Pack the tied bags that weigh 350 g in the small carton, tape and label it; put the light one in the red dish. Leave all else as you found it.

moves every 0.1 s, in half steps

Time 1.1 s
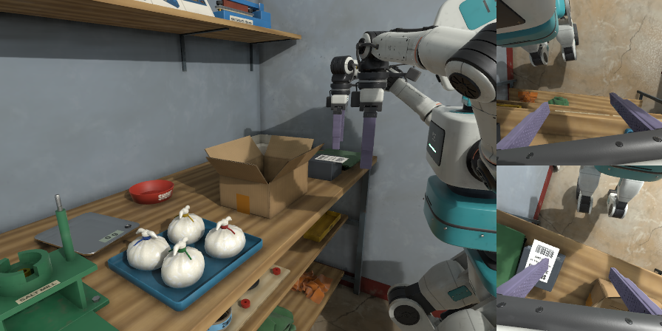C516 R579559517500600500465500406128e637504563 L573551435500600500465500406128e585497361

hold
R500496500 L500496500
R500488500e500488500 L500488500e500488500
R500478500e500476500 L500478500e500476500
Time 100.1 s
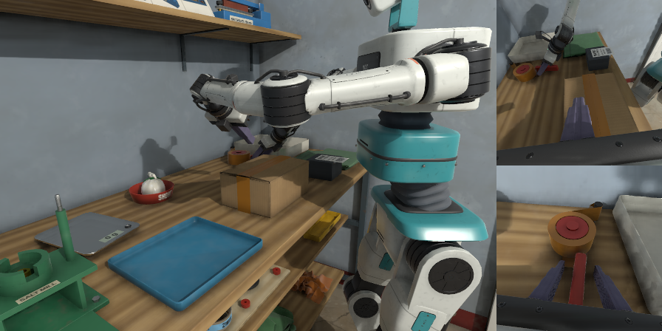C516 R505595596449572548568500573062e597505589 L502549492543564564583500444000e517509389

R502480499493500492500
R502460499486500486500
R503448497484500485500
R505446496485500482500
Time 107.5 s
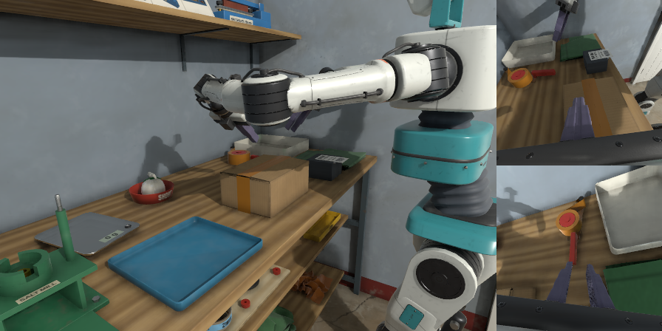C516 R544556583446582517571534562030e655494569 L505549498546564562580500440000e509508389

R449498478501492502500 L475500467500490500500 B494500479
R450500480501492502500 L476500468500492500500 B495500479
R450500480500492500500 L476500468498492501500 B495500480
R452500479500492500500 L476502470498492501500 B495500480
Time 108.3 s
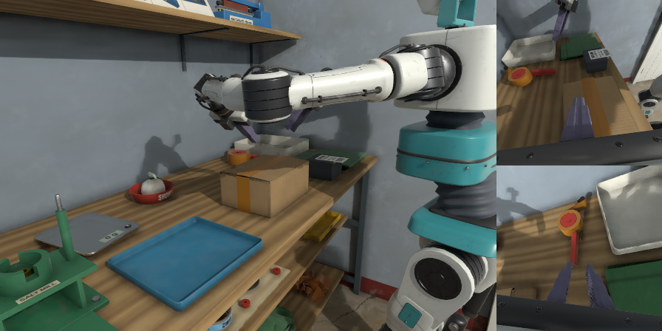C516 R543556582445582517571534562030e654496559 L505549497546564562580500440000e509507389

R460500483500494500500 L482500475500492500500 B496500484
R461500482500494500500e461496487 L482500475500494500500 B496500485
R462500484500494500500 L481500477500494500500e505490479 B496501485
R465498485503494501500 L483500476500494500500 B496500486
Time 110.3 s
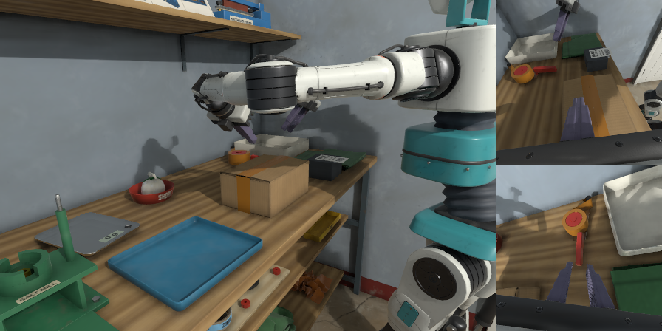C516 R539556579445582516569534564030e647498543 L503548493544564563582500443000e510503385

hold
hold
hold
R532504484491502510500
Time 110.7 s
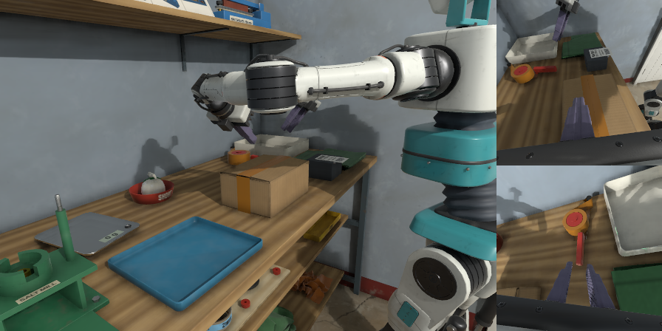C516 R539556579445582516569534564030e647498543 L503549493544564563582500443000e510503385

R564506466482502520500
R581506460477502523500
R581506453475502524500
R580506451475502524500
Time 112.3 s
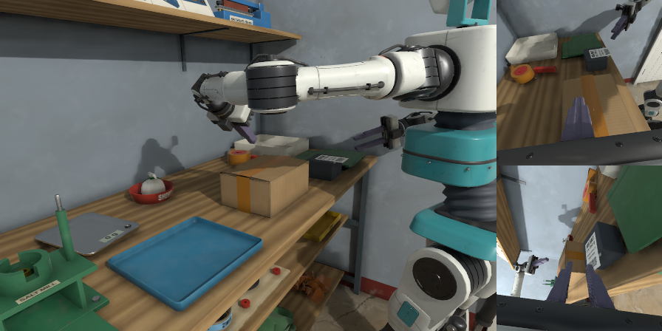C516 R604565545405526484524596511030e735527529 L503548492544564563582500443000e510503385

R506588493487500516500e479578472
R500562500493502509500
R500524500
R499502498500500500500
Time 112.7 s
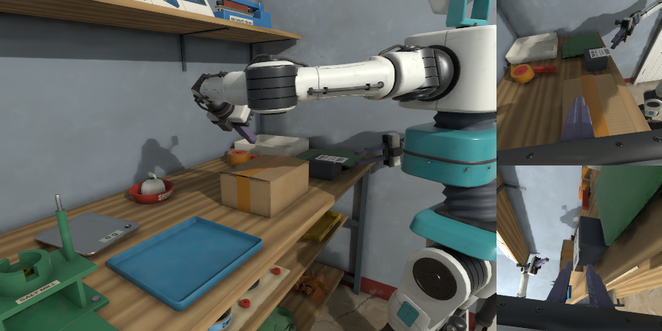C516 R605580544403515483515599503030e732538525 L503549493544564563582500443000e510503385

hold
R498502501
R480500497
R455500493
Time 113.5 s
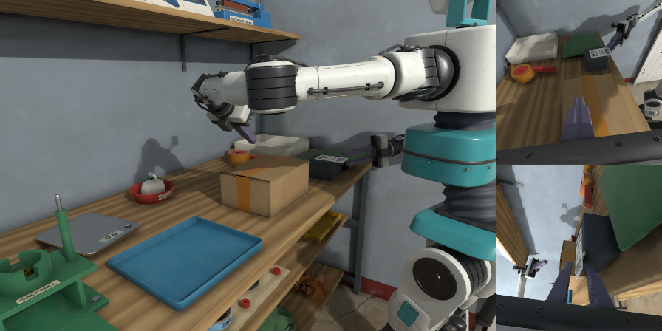C516 R593580542403515482515599503030e723543528 L503549493544564563582500443000e510503385

hold
R500498500500500500470
hold
hold
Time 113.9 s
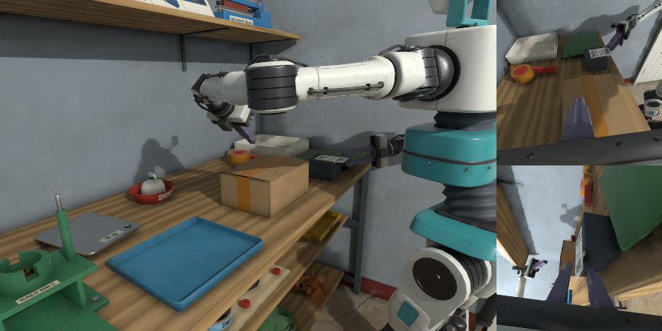C516 R592580541403515482515599503027e723543528 L503549493544564563582500443000e510503385

hold
hold
hold
hold
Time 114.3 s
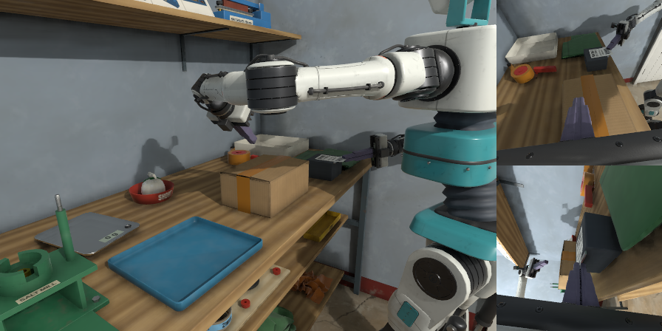C516 R592579541403515482514599502001e723543528 L503548493544564563582500443000e510503385

hold
R499492503
R497478503
R495456504
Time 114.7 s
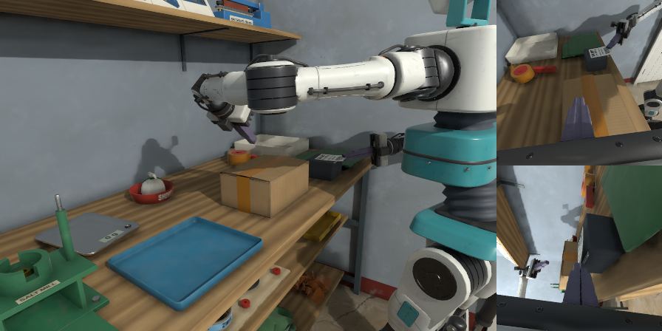C516 R592577542403515483515599502000e724542529 L503549493544564563582500443000e510503385

R492440503
R491420503
R484410497499500503500
R459428475
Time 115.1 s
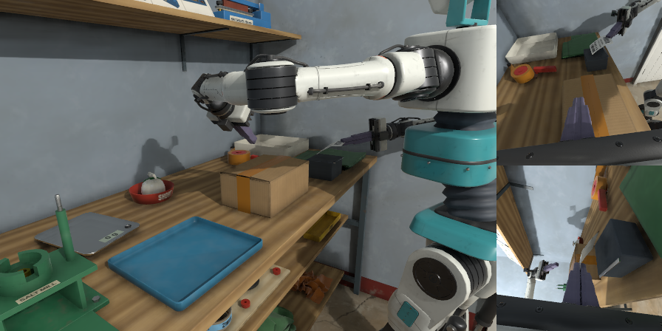C516 R589560542403515483514599502000e725533534 L503549493544564563582500443000e510503385

R434456454
R422478444501500502500
R418492441
R418498439
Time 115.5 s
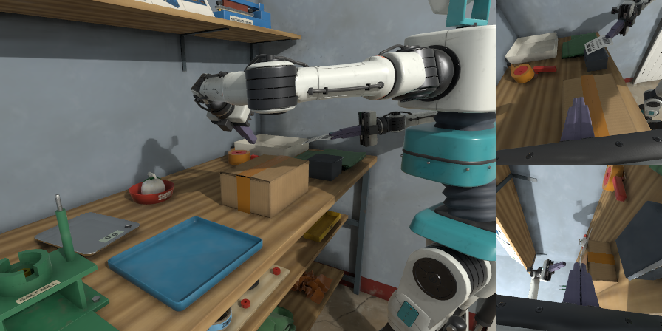C516 R573554530402514483513599502000e713533541 L503549493544564563582500443000e510503385

R418500441
R418502441500500500500
R418500441
R418500441500500500500
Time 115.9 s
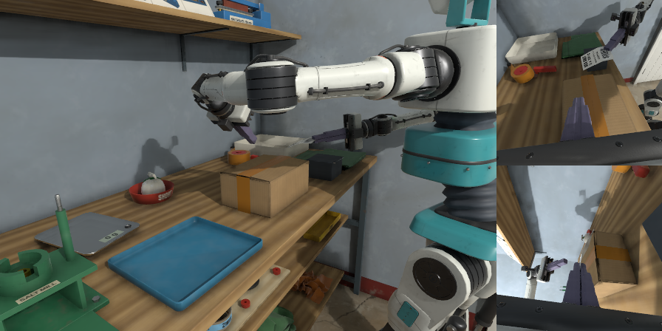C516 R554554517402513482513599502000e692533546 L503549493544564563582500443000e510503385

R418500441
R420500440500500500500
R420502440
R418502441
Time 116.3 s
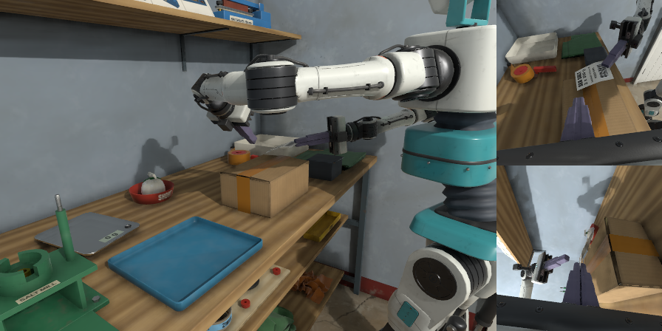C516 R536554503402513482512599502000e670534544 L503549493544564563582500443000e510503385

R425508442500500500500
R453528460499500503500
R482546479500500504500
R503546490500500504500
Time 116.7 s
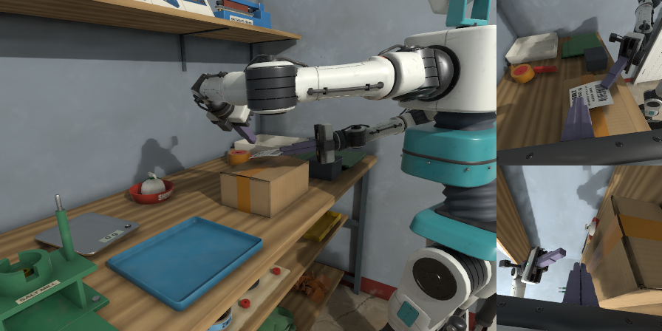C516 R525558494402511482511599502000e659542536 L503549492544564563582500443000e510503385

R510536492500500504500
R508522497
hold
hold
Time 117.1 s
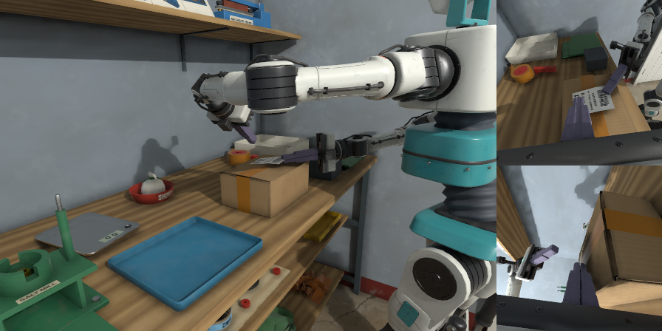C516 R526565493402509482509600502000e662549531 L503548493544564563582500443000e510503385

hold
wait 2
R499498498
hold
hold
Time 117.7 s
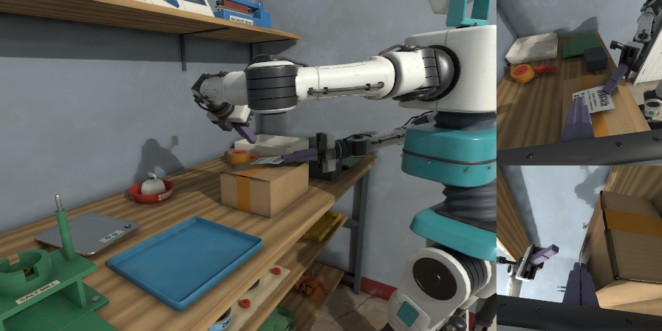C516 R526565493402509482509600502000e662549531 L503549493544564563582500443000e510503385

hold
L511522519
L520546537
L523554545
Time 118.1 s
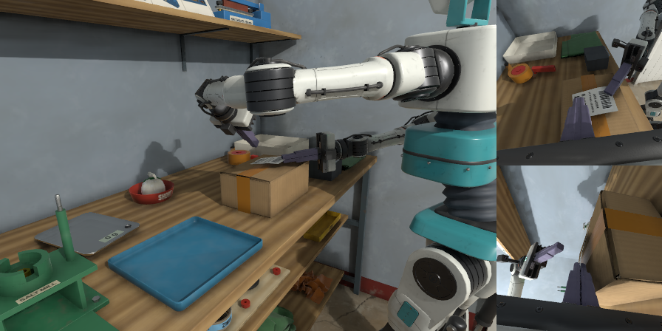C516 R526564492402509482509600502000e662549531 L505552495544564563582499443000e509505388

L522550541
L517546528501498502500
R500500500500500500514 L507542514
L502536506
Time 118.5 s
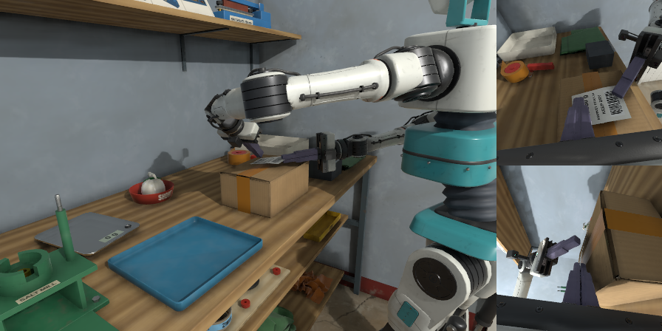C516 R526565493402509482509600502000e662549531 L509564503543564563582500443000e508508392

L501530502
L500518500
hold
hold
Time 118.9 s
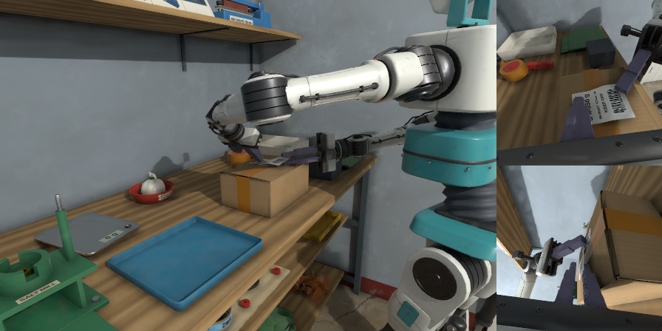C516 R526564492402509482509600502014e662549531 L509567504543563564583501444000e508509393

R501500502
R519498506
R540496511 L501508497
R553490510 L506494493
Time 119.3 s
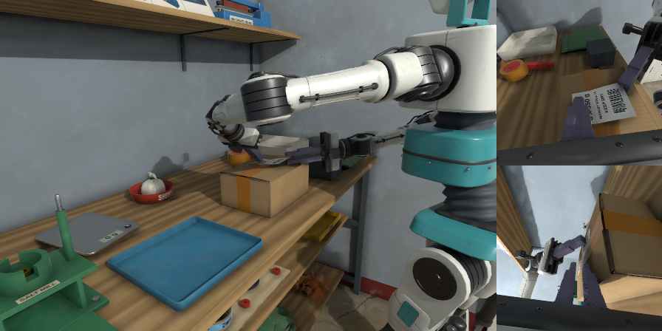C516 R529564493402509482509600502014e666548533 L509567504543563564583501444000e508509393

R557482511498500501509 L513478489
R564470511 L530474478
R566462512500500500540 L548488468
R565456510502500499540 L535514474
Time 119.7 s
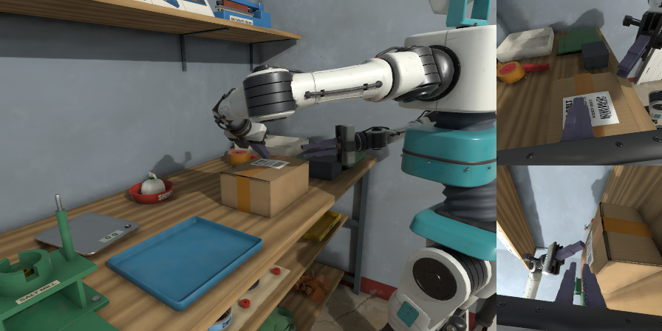C516 R543559496402509482509600501014e679543540 L514563500543564563583500444000e510506386

R559458510501500502540 L513534489
R534474507500498500529 L502526499
R509490501500498500500 L502510499
L504498494
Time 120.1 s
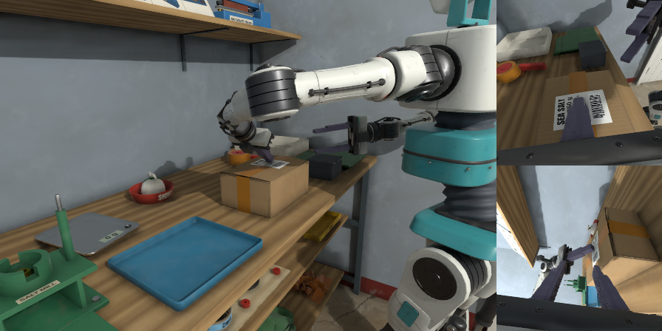C516 R553552497402509482509600502068e686538544 L517566498543563564583501444000e510507385

R498502501 L513486489
L531482480
L543490471
L530514478
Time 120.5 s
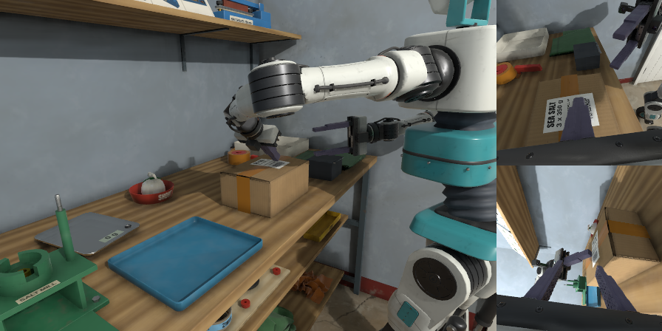C516 R553552497402509482509600502070e686538543 L523564494543564563583500444000e512504380

L511530490
L503522497
L501506497
L495474498
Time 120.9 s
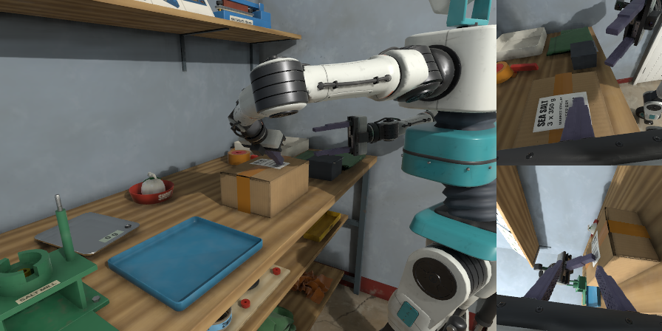C516 R553552497402509482509600502070e686538543 L525567492543564564583501444000e513504379

R498500501 L487438494497500499540
L474418475500500500540
L460422455500500500540
L453426447500502500540
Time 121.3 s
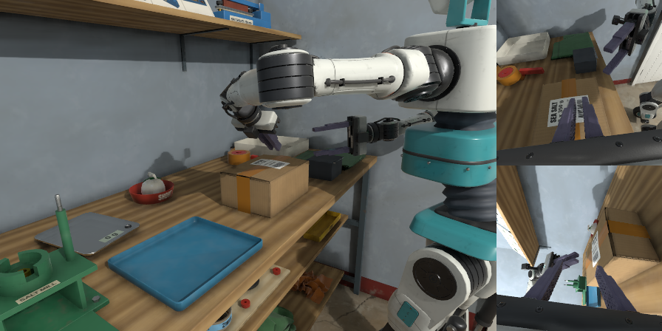C516 R553552498402509482509600502070e686538543 L519551487543564563583500444025e515500374

L454434449500502500540
L473460467500500500540
L492488490499500498537
hold
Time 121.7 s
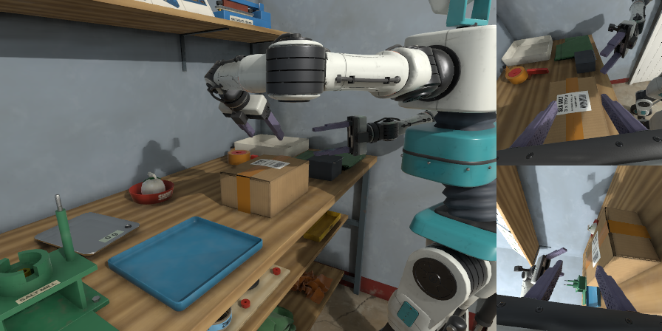C516 R553552498402509482509600502070e686538543 L513542479543564563583500444101e518497370

hold
hold
hold
hold
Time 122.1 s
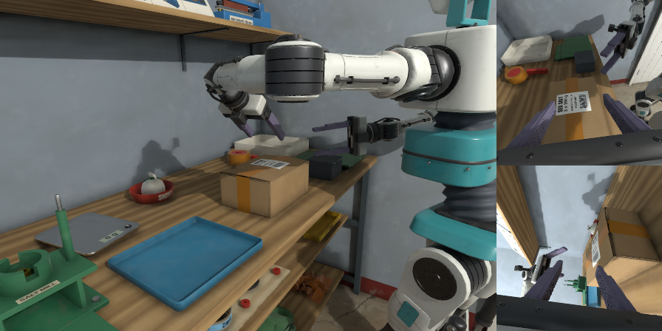C516 R553552498402509482509600502070e686538543 L513542480544564563582500443100e518497370

hold
hold
hold
hold
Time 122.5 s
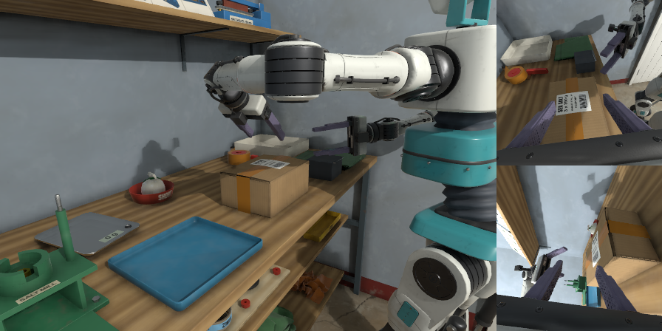C516 R553552498402509482509600502070e686538543 L513542480544564563582500443100e518497370

done
